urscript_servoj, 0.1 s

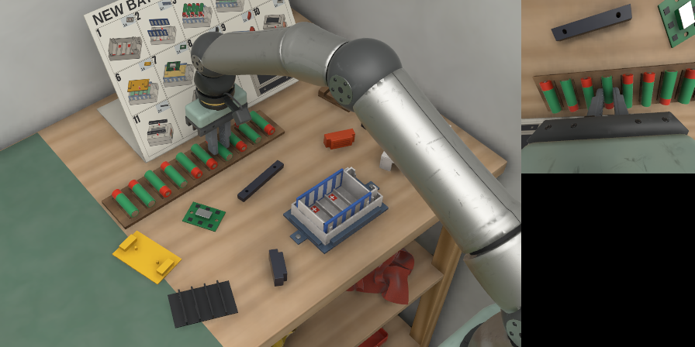R joints 0 60 4 62 -4 58 3, 713 26 27, 0 0 -100, -1 100 0, 17. Torso joints 525. Base. Camera -104 582 1065, 51 -41 -75, -63 -78 0
servoj([-0.0066, 1.0524, 0.0629, 1.0831, -0.0615, 1.0075, 0.0565])
rq_move(215)
set_torso([0.525])
set_base([0.000, 0.000, 0.0000])

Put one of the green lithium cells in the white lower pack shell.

servoj([-0.0059, 1.0328, 0.0633, 1.0950, -0.0608, 1.0146, 0.0563])
rq_move(224)
